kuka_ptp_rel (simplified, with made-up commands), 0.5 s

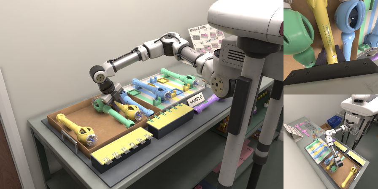R joints 19 100 -108 92 95 -99 -111, 721 130 45, -7 -45 -89, 5 -89 45, 30. Torso joints 666. Base. Camera -133 776 663, 65 -61 -46, -68 -73 0

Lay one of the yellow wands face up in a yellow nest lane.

PTP_REL {A1 5.58, A2 6.34, A3 6.77, A4 1.28, A5 8.22, A6 -2.40, A7 1.83}
GRIP(18.4)
